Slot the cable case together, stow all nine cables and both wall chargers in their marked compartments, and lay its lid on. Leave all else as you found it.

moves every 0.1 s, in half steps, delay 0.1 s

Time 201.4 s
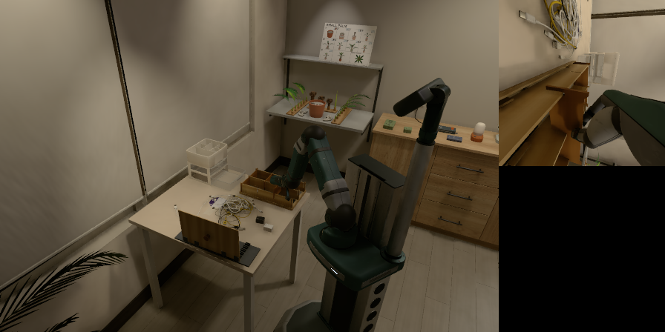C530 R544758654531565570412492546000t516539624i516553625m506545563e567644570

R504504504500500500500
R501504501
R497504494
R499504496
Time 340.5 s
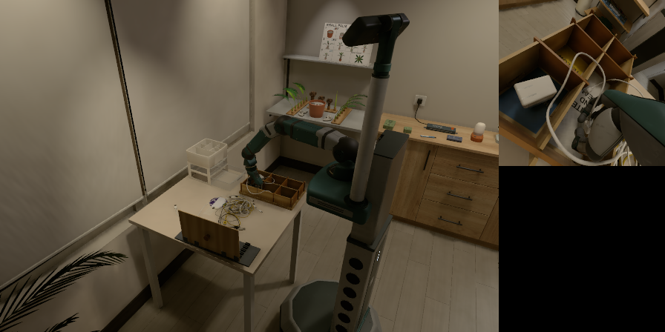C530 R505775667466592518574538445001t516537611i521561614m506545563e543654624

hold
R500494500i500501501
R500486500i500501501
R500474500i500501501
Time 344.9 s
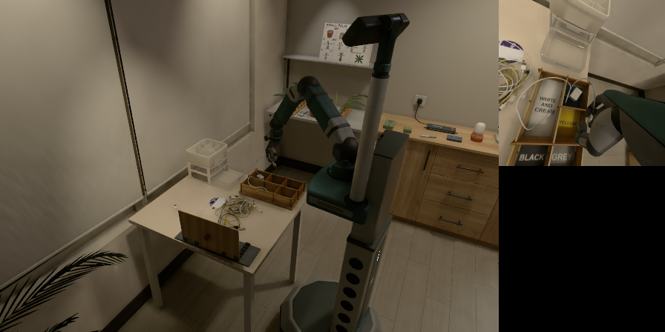C530 R536733672525586455458551575000t517547606i516578608m506544574e567608623

R482442471507494504500i500495499
R479430456510490506500i500495500
R479438444512488507500i500495500
R479464432517488510500i500495500
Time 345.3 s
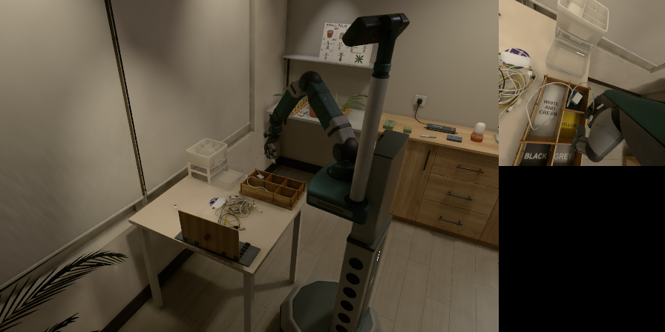C530 R533722665524589461453545576005t517538606i517572608m506544574e569596613

R481494424520488514500t501494500i501495500
R488528428525488517500t500494500i500495500
R495554441526492520500i501495500
R503574463524496519500t500497500i501495500
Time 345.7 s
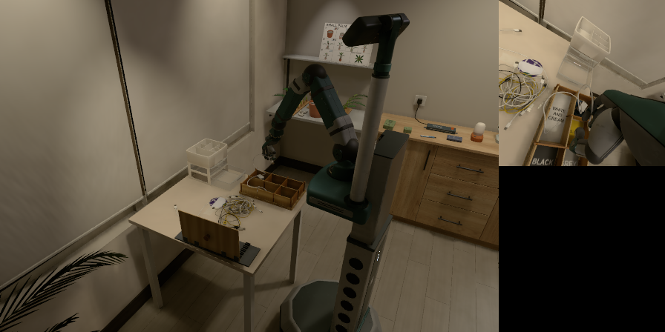C530 R530721653518595475444531577007t518533606i517567608m506544574e569590606

R508576479520500517500i500495500
R507550492515500511500i500495500
R504520498i500495500
Ri501495500
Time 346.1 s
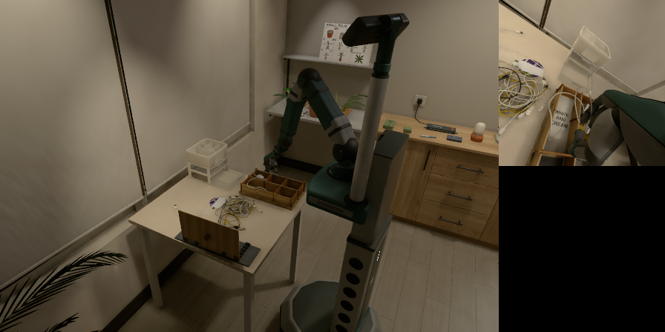C530 R531735649508599490440512579007t518531606i518560608m506544574e564596610

Ri501495500
Ri501495500
Ri500495499
Ri500495499
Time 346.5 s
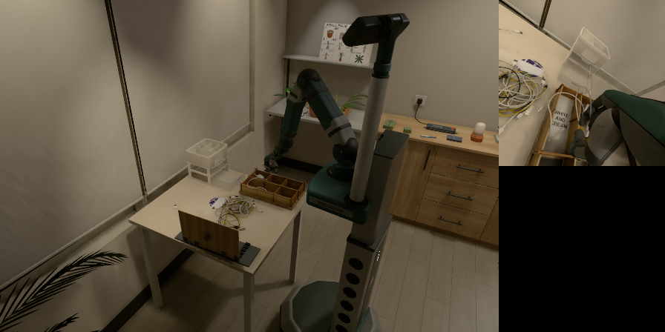C530 R531735649508599490440512579003t518530606i519554608m506544574e564596610

Ri501495499
hold
Rt500502500i500499500
Rt500505499i500498499m500500498
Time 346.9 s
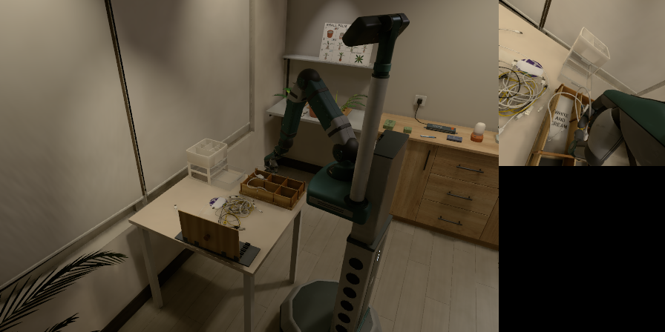C530 R531735649508599490440512579001t518530606i520549607m506544574e564596610

Rt500505500m499500500
Rt500505500m500500501
Rt500505501i500499500m500500501
Rt500505500
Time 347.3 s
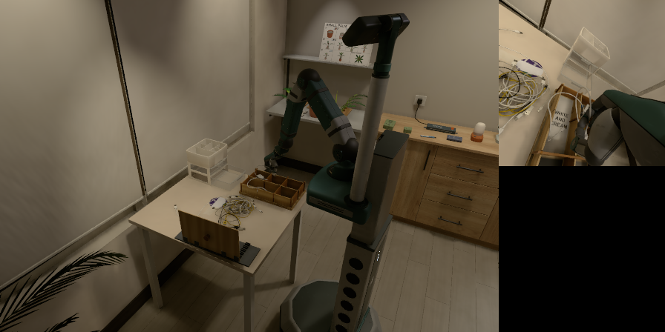C530 R531735649508599490440512579000t518535606i520548607m506544574e564596610

R500502500t500505500
R495524504491500495500t500506499
R491550511482500487500t500506499
R488566516478500482500t500506499
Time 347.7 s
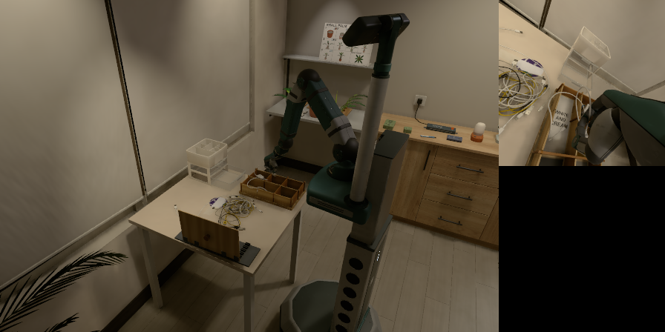C530 R530738649510599487440517578000t517539608i519550608m506544574e562600613

R487568518478500482500t501506499
R489566515480500486500t501507498
R493566512487500490500t501503498i501498498
R493566512502500501500t501505496i501495496m500500499
